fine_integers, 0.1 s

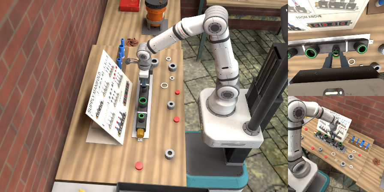R 487 -80 128, 0 0 -100, -5 -100 0, 23. Base. Camera 476 941 1276, 1 -63 -78, -100 -2 1
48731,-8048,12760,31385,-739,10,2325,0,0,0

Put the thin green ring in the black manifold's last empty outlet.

48733,-8040,12443,31385,-743,9,1836,21,0,0
